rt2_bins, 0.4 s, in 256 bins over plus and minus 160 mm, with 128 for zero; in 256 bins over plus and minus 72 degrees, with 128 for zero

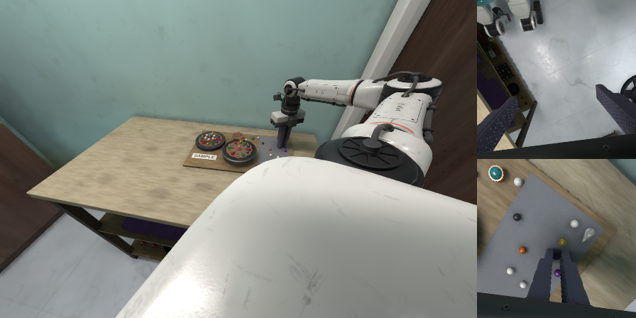R 220 -681 27, 0 -1 -100, -67 -74 1, 13. L 417 308 455, 0 0 -100, 0 100 0, 128. Base. Head -61 43. Camera 110 -72 483, 36 -64 -68, -87 -49 0

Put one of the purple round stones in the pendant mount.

0 129 129 137 128 128 128 237 128 128 128 128 128 128 0 128 128 128 128 128
